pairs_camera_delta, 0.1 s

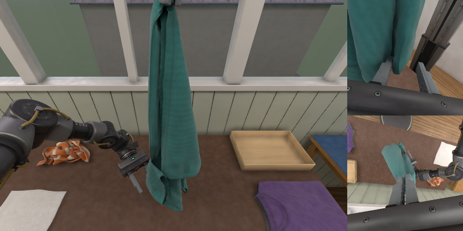R -4 -164 218, -14 80 59, -89 15 -42, 4. L -97 255 588, 59 72 -37, -79 40 -47, 47. Base. Head 0 40. Camera 827, 0 -77 -64

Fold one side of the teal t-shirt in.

R: position x=+0 y=+0 z=+0 rotation rx=+0.1 ry=-0.1 rz=-0.1 grip=-4 | L: position x=+6 y=+10 z=-6 | base forward=+0 left=+0 turn_left=+0.0 | head pan=+0.0 tilt=-0.1
